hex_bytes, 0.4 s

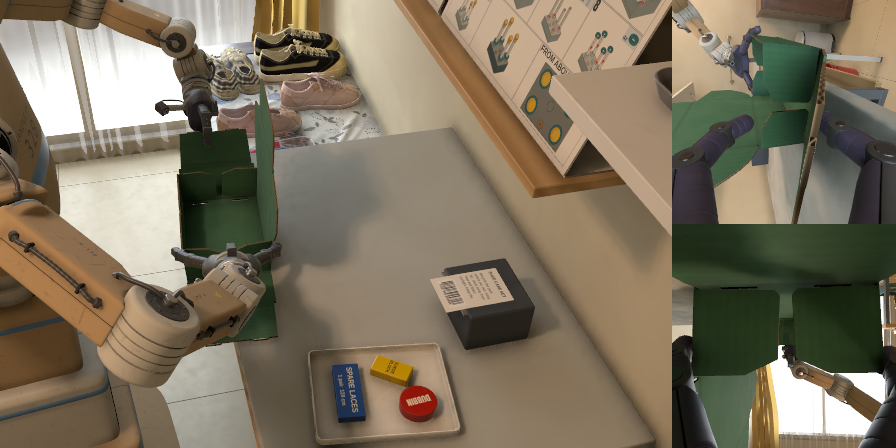R -160 969 1074, -16 43 89, -99 -6 -15, 126, tips 0 -82 142, 0 88 138. L -228 960 1344, 21 24 -95, -16 96 21, 53, tips 0 35 146, 0 -35 147. Base. Camera 1873, 2 65 76, 100 -2 0

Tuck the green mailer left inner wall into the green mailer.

8008047FD80080080000580080080080080080077A6B0AA871083296593D800800800800800800800800800
